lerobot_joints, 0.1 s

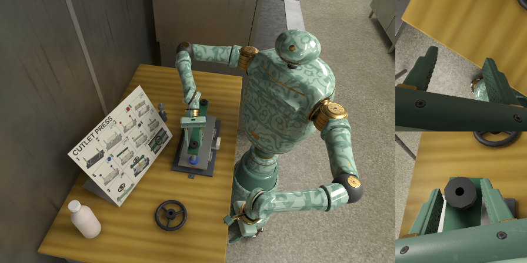R joints 95 49 -103 117 -116 37 7, 474 -73 1129, 37 65 -67, 87 -50 0, 49. L joints 91 52 -89 82 -117 82 -18, 585 319 1119, 32 -14 -94, -42 -91 -1, 58. Torso joints 441. Base. Camera 898 514 2051, -39 -52 -76, -82 57 3
{"right_j1.pos": 95.4, "right_j2.pos": 49.2, "right_j3.pos": -103.3, "right_j4.pos": 117.4, "right_j5.pos": -115.5, "right_j6.pos": 36.8, "right_j7.pos": 6.5, "right_grip.pos": 45, "left_j1.pos": 91.4, "left_j2.pos": 51.6, "left_j3.pos": -88.8, "left_j4.pos": 82.0, "left_j5.pos": -117.1, "left_j6.pos": 82.5, "left_j7.pos": -17.8, "left_grip.pos": 53, "t1.pos": 441.1, "forward.pos": 0.0, "left.pos": 0.0, "turn_left.pos": 0.0}

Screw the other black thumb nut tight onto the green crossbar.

{"right_j1.pos": 96.2, "right_j2.pos": 48.8, "right_j3.pos": -103.6, "right_j4.pos": 117.2, "right_j5.pos": -114.8, "right_j6.pos": 38.0, "right_j7.pos": 6.0, "right_grip.pos": 45, "left_j1.pos": 91.4, "left_j2.pos": 51.6, "left_j3.pos": -88.8, "left_j4.pos": 82.0, "left_j5.pos": -117.1, "left_j6.pos": 82.5, "left_j7.pos": -17.8, "left_grip.pos": 53, "t1.pos": 441.2, "forward.pos": 0.1, "left.pos": -0.1, "turn_left.pos": 0.0}
